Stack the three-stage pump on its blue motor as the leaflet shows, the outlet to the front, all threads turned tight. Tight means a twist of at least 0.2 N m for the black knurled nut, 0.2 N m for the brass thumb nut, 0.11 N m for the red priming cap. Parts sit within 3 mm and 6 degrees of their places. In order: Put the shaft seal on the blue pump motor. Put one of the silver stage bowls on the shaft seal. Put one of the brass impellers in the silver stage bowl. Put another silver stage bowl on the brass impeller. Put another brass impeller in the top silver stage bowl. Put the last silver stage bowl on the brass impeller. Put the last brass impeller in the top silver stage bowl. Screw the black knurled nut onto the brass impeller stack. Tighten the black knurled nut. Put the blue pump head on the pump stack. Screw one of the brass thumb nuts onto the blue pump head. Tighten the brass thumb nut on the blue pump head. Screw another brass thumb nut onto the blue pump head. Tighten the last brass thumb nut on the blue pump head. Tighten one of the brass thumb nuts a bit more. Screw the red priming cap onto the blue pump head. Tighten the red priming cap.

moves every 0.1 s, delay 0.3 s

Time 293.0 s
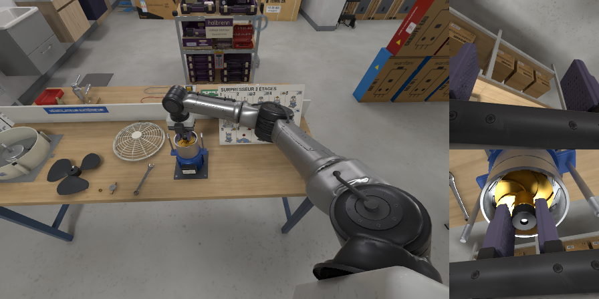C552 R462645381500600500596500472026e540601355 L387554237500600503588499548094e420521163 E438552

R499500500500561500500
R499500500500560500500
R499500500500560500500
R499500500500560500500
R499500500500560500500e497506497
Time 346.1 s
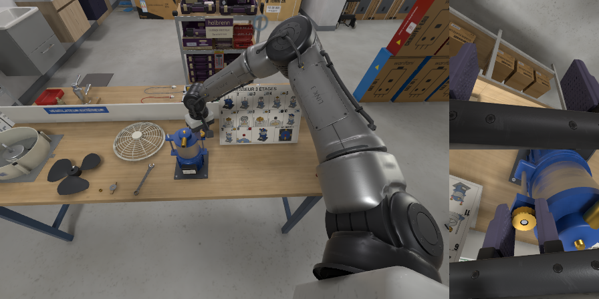C552 R479643381500600500418500442025e542548359 L387554237500600503588499548094e420521162 E438552

R500500500500538500500
R500500500500551500500
R501500500500557500500
R501500500500559500500
R501500500499560500500
R501500500499561500500
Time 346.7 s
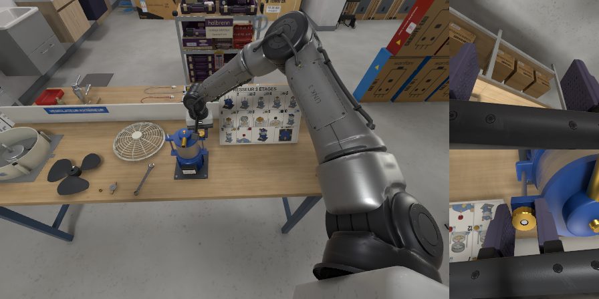C552 R479643381500600500400500508025e538545358 L387554237500600503588499548094e420521162 E438552

R502500500500560500500
R502500500500560499500
R502500500500560499500
R502500500500560499500
R502500499499561499500e478488487
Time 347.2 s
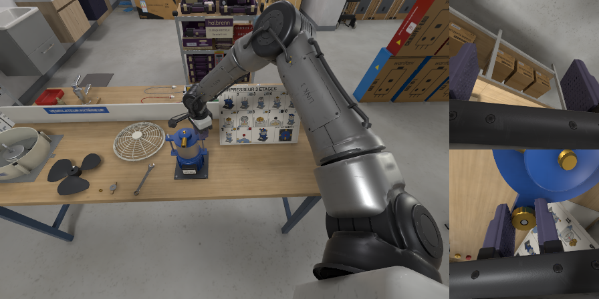C552 R479643381499600500463500593025e531539354 L387554237500600503588499548094e420521162 E438552

R502500499499560500500e483491490
R502500499499558499500e493497496
R502500499499557499500e498499499
R502500499499557499500e500499499
R502500498499557500500e501499500
